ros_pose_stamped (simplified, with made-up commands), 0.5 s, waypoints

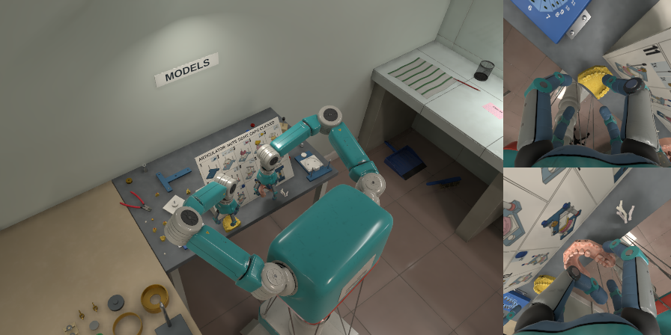R 401 -81 96, 0 0 -100, -99 15 0, 20, tips 0 23 83, 38 0 124, 0 56 123, -37 0 124. L 413 131 85, 0 0 -100, 99 -14 -1, 61, tips 0 37 124, 37 0 123, 0 -37 123, -38 0 123. Base. Camera -296 696 1474, 46 -45 -77, -69 -72 2
right_pose: {position: {x: 0.4010, y: -0.0807, z: 0.0958}, orientation: {x: 0.652, y: -0.758, z: 0.000, w: 0.002}}
right_gripper: {position: 0.0198}
right_thumb: {thumb_x: 0.0000, thumb_y: 0.0227, thumb_z: 0.0829}
right_index: {index_x: 0.0382, index_y: 0.0000, index_z: 0.1244}
right_middle: {middle_x: 0.0000, middle_y: 0.0559, middle_z: 0.1230}
right_ring: {ring_x: -0.0372, ring_y: 0.0000, ring_z: 0.1242}
left_pose: {position: {x: 0.4132, y: 0.1312, z: 0.0854}, orientation: {x: -0.754, y: -0.657, z: 0.001, w: 0.003}}
left_gripper: {position: 0.0614}
left_thumb: {thumb_x: 0.0000, thumb_y: 0.0373, thumb_z: 0.1236}
left_index: {index_x: 0.0371, index_y: 0.0000, index_z: 0.1231}
left_middle: {middle_x: 0.0000, middle_y: -0.0375, middle_z: 0.1227}
left_ring: {ring_x: -0.0377, ring_y: 0.0000, ring_z: 0.1232}
base: {forward: 0.0000, left: 0.0000, turn_left: 0.000}

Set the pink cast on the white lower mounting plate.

right_pose: {position: {x: 0.3989, y: -0.1950, z: 0.1192}, orientation: {x: 0.645, y: -0.764, z: 0.000, w: 0.004}}
right_gripper: {position: 0.0201}
right_thumb: {thumb_x: 0.0000, thumb_y: 0.0224, thumb_z: 0.0825}
right_index: {index_x: 0.0291, index_y: 0.0000, index_z: 0.1227}
right_middle: {middle_x: 0.0000, middle_y: 0.0567, middle_z: 0.1235}
right_ring: {ring_x: -0.0280, ring_y: 0.0000, ring_z: 0.1226}
left_pose: {position: {x: 0.4114, y: 0.1071, z: 0.0711}, orientation: {x: -0.754, y: -0.657, z: -0.001, w: 0.000}}
left_gripper: {position: 0.0616}
left_thumb: {thumb_x: 0.0000, thumb_y: 0.0370, thumb_z: 0.1229}
left_index: {index_x: 0.0375, index_y: 0.0000, index_z: 0.1231}
left_middle: {middle_x: 0.0000, middle_y: -0.0371, middle_z: 0.1230}
left_ring: {ring_x: -0.0380, ring_y: 0.0000, ring_z: 0.1232}
